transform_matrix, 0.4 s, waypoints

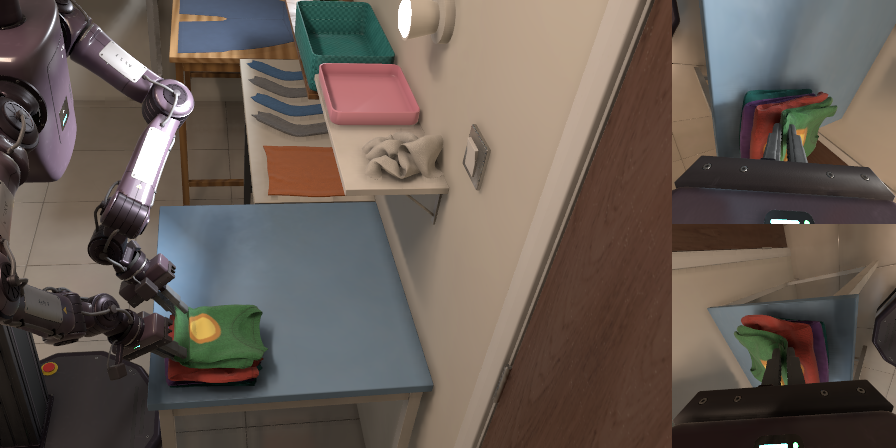R 330 -285 95, 64 17 -75, -77 15 -62, 7. L 331 -165 95, 64 -18 -75, 77 14 62, 8. Base. Camera 406 -1225 1203, 17 76 -63, 99 -15 9
right matrix: -0.008 -0.768 0.640 0.330 -0.974 0.150 0.168 -0.285 -0.225 -0.622 -0.750 0.095; gripper: 0.007
left matrix: 0.011 0.771 0.636 0.331 0.974 0.136 -0.180 -0.165 -0.225 0.622 -0.750 0.095; gripper: 0.008
base: 0.000 0.000 0.000

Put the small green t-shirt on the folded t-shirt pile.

right matrix: -0.010 -0.767 0.642 0.327 -0.975 0.151 0.165 -0.285 -0.224 -0.624 -0.749 0.092; gripper: 0.006
left matrix: 0.010 0.769 0.639 0.328 0.974 0.137 -0.180 -0.164 -0.226 0.624 -0.748 0.092; gripper: 0.006
